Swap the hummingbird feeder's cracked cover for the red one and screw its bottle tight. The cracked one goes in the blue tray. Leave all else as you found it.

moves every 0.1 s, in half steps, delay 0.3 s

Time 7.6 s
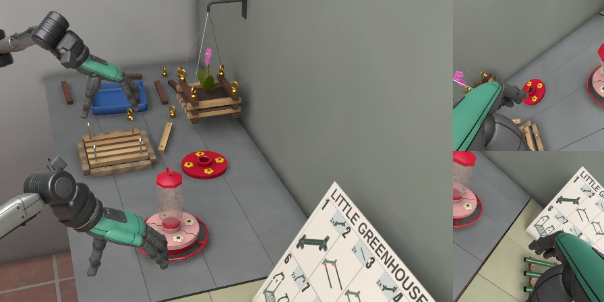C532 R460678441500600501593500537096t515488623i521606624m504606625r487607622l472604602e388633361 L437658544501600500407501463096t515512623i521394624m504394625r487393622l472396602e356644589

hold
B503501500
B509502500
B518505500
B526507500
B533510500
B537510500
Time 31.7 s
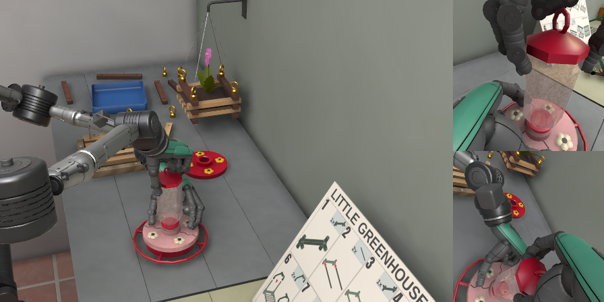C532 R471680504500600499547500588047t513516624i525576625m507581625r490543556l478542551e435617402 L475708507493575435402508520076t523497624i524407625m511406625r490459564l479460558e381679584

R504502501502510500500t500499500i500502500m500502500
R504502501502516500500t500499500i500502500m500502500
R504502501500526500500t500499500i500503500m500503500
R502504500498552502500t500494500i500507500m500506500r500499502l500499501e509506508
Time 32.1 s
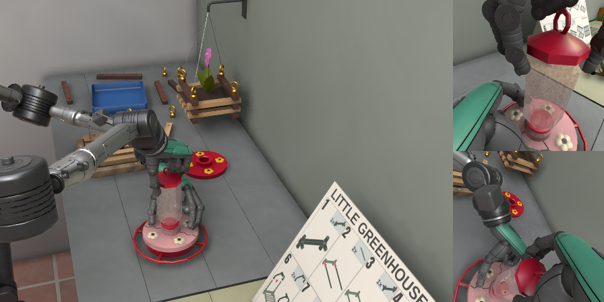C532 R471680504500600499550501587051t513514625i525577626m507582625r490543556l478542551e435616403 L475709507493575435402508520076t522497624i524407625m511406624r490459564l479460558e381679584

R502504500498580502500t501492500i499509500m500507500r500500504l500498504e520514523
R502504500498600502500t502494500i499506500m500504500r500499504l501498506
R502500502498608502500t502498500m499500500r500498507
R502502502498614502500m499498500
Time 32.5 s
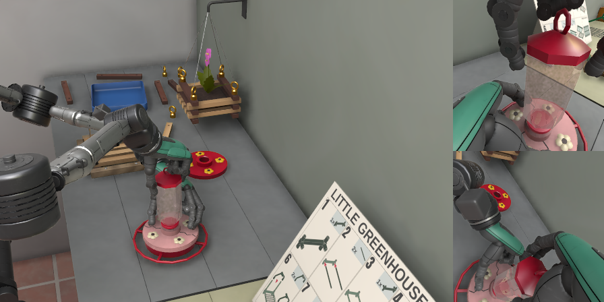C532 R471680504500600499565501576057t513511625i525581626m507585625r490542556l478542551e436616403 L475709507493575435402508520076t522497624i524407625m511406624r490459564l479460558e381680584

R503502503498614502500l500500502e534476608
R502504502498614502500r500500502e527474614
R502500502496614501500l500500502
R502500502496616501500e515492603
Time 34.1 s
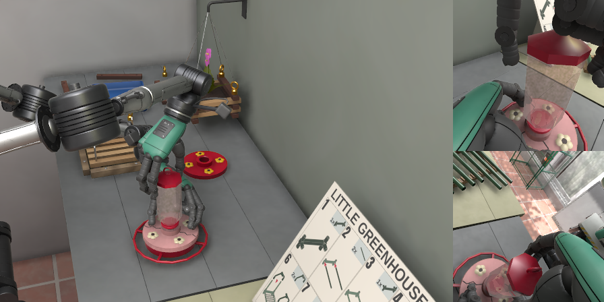C532 R471680504501600501438501421067t515506625i524587626m506587625r490540566l478539559e447615454 L475709507493575434402508520076t522497624i524407625m511406624r490459564l479460558e380679584

R506500499502614502500
R504500499502612502500
R504500499502612502500
R504500501500614500500
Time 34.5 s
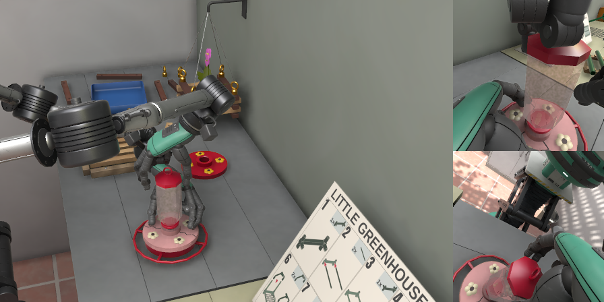C532 R471680504501600500401501489067t515506625i524587626m506587625r490540566l478539559e448617445 L475709507493575435402508520076t522497624i524407625m511406624r490459564l479460558e380679584

R502502500500614500500
R502500500502614500500
R502502498502612500500e458490411
R502500500502606500500
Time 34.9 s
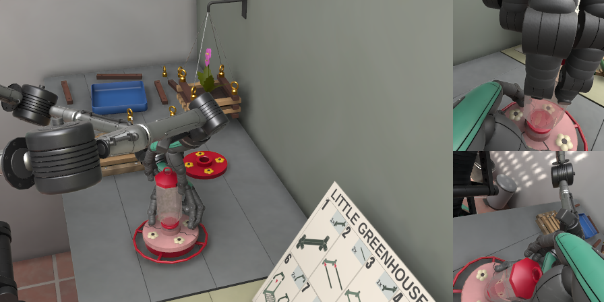C532 R471680504501600499429501570067t515506625i524587626m506587625r490540566l478539559e446615426 L475709507493575434402508520076t522497624i524407625m511406624r490459564l479460558e380679584

R499500504502598500500
R499498506502582500500
R499500504502548500500
hold
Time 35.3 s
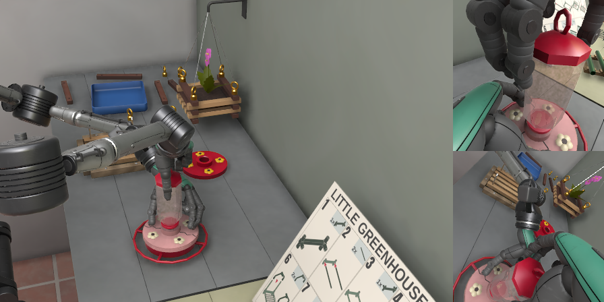C532 R471681504500600499488501599067t515506625i524587626m506587625r490540566l478539559e438612409 L475709507493575434402508520076t522497624i524407625m511406624r490459564l479460558e381679584

hold
hold
R503502495m500499500
R502502492t500504500i500496500m500495500
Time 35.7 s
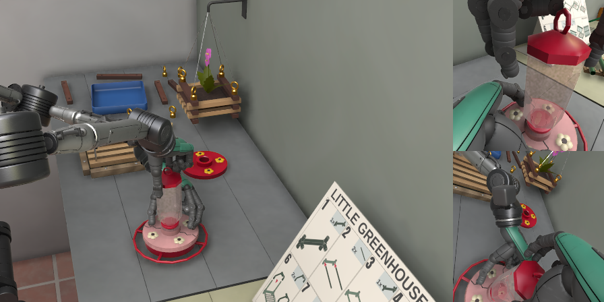C532 R471680504501600500526500597067t515506625i524587626m506587625r490540566l478539559e433602409 L475709507493575434402508520076t522497624i524407625m511406624r490459564l479460558e381679584

R504502493
R503502497500498502500t500504500i500496500m500495500
R504502499500496502500t500504500i500496500m500495500
Ri500495500m500499500
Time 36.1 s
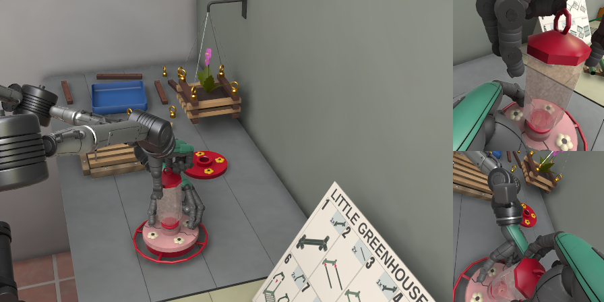C532 R471680503501600500526500597062t515508625i524585626m506584626r490540566l478539559e433603408 L475709507493575434402508520076t522497624i524407625m511406624r490459564l479460558e381679584

R502502500500492500500t500504500i500495500
R502502500500480500500t500504500i500499500e510530492
R502502500498450500500t500504500e524568491
R504502499498422500500t500500499i500499500e536582506
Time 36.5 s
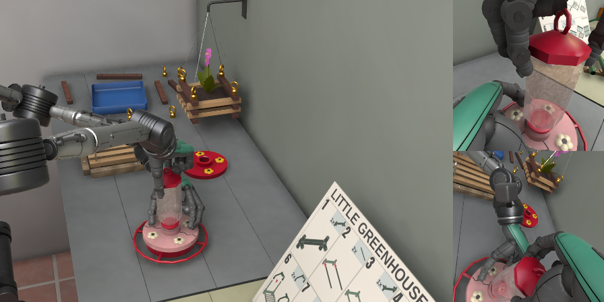C532 R471680503500600500524500597054t515512625i524580626m506583626r490540566l478539559e433604407 L475709507493575434402508520076t522497624i524407625m511406624r490459564l479460558e381679584

R507504497500400500500t500511498i499493499m500494498r500500499l501500499
R506502499502390498500t501521496i499488498m500488497r500500497l501500497
R503500503502386498500t501527494i498485498m500485497
R502500502500384498500t501527494r500500497l500500497
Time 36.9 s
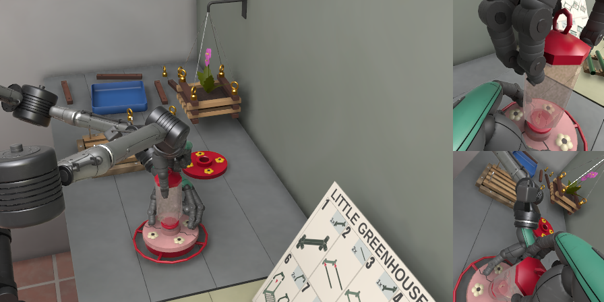C532 R470680503501600499493501600052t516515625i524580626m506583626r490540566l478539559e437614406 L475709507493575435402508520076t522497624i524407625m511406624r490459564l479460558e381680584

R501500504500384500500t501529494i498485498m500485497r500500497
R501502504500384500500t501530493m500486497r500500497l501501498e525500610
R499502506500384498500i499487498m500487497r500500497l501501498
R497502505498384498500
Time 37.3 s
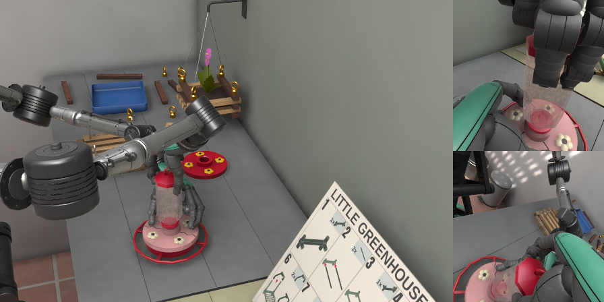C532 R471680502501600500426501567048t516516624i524577625m506580625r490540563l479539556e445621420 L475709507493575435402508520076t522498624i524407625m511406624r490459564l479460558e381680584

R497502505498384498500t500530493m500488497r500501497l500500498e503494589
R497502505498382498500e495476579
R495504505498382498500
R495504503498382500500t497531493i499489498m500491498r499501499l500501499
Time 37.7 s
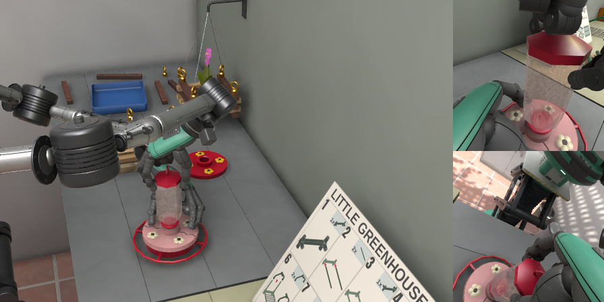C532 R471680502501600501400501494047t517514625i524575626m506578625r490540559l479540553e449621440 L475709507493575435402508520077t522499624i524407625m511407624r490459564l479460558e380679584

R495504503498384500500
R495504503498382498500t495532493r500501499
R494504501498382498500
R494504499500382498500t494531493r500502499e491462474
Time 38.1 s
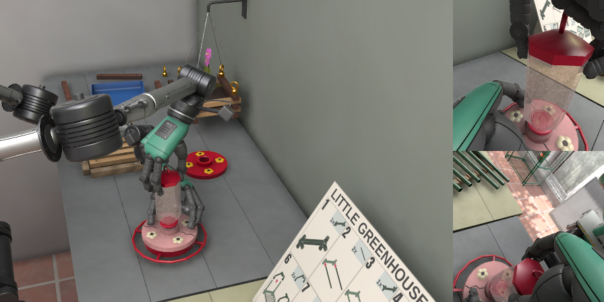C532 R472680503500600501443501418047t520513625i525575625m506577625r490541557l479541552e448618451 L475708507493575434402508520077t522500624i524407625m511408624r490459564l479460558e380680584

R496504499500384498500
R497504497500382498500
R495504497500382500500t493531492m500490497
R497506495500382500500
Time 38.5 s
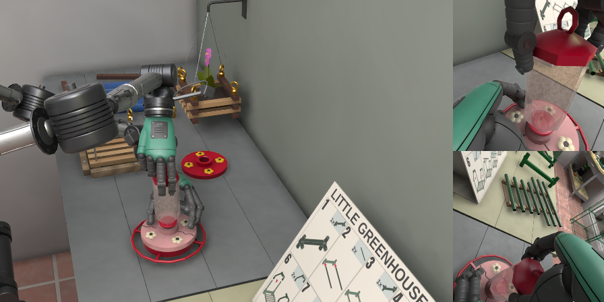C532 R472679503500600501519501402048t520514625i525575626m506577625r490543556l479541551e447612449 L474708507493575434402508520077t522501624i524407625m511410624r490459564l479460558e380680584

R497506493500384498500
R497506493502384498500e479498397
R500506492502384500500
R502506492502384500500i497486497m500486497
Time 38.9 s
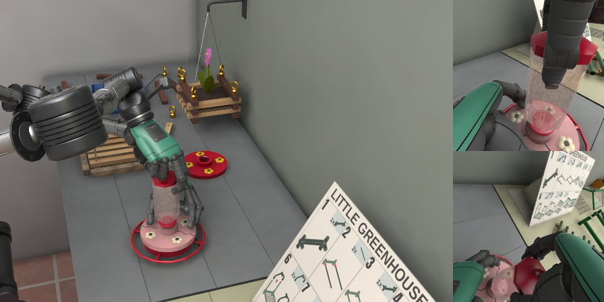C532 R471679504499600500578501437048t518516624i525577626m507579625r490543556l478541551e445608437 L474708507493575434402508520077t522500624i524407625m511410624r490459564l479460558e380680584

R502506492502384500500e466534394
R504504493502384498500e463532408
R506504493502390498500e467532425
R508502493502400498500e476528448
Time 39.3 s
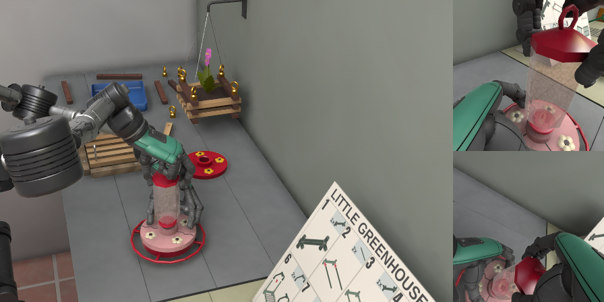C532 R471679504500600500598500521047t516516624i525577625m507580625r490543556l478541551e441610417 L474708507492575434402508520077t523500624i524407625m511409624r490459564l479460558e380679584

R507502497504416499500t501528493e487522473
R506498501504448501500
R506496501502480500500
Rt503528494
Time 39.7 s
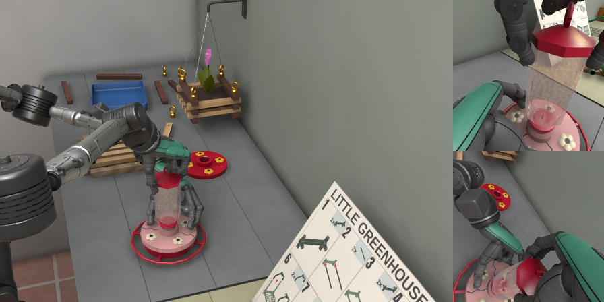C532 R470679503500600498565501576047t512517624i525577625m507581625r490543556l478541551e435616403 L474709507493575435402508520076t522499624i524407625m511409624r490459564l479460558e380680584

hold
Rt505528493m499484496
hold
Lm497499501
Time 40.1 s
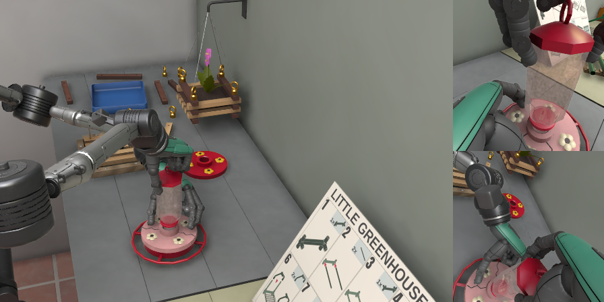C532 R471678503501600500546500589047t511517624i525577625m507581625r490543556l478541551e434617401 L474709507493575434402508520076t522499624i524407625m511408624r490459564l479460558e380680584

R503492503 L499524504m496499501l500500501
R504476501t504529493 L499520504t493501500i500499500m496498501r500500501
R505458497 L499516504t493502500i500498500m496497501
R506448489502502502500 L499512504t493503500i500498500m496497501r500500501l500501501
